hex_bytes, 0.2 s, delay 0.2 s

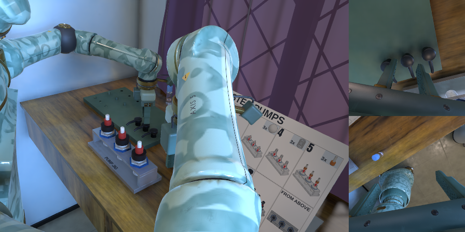R 46 331 359, 0 100 0, 39 0 -92, 110. L -59 539 916, 0 100 0, 18 0 -98, 39. Base. Camera 614, 4 50 87, 100 -8 0

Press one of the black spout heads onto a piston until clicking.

80080080080080080000080680C862800800800A5B800800800
